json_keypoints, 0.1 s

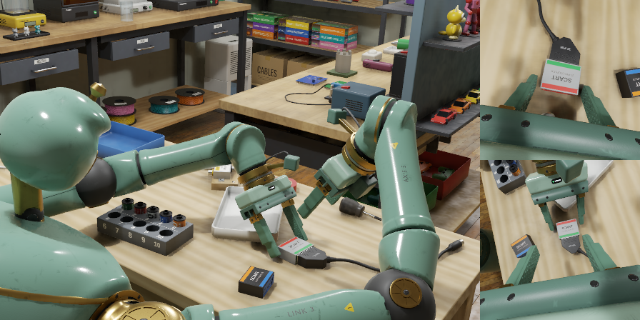R 618 -238 974, 8 54 -84, 99 -16 -1, 69. L 645 -167 859, -11 -61 -79, -98 17 0, 70. Camera -286 -657 1451, 78 50 -38, 56 -83 3
{"right": {"points": [608.1, -302.9, 1074.6, 574.2, -230.3, 974.7, 662.4, -245.0, 974.1]}, "left": {"points": [658.1, -93.9, 953.2, 601.1, -159.2, 858.8, 689.7, -174.7, 858.9]}}

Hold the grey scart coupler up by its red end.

{"right": {"points": [608.0, -302.9, 1074.6, 573.8, -230.2, 974.7, 662.6, -245.1, 974.1]}, "left": {"points": [657.7, -95.1, 951.4, 600.8, -160.4, 856.8, 689.5, -175.9, 857.1]}}
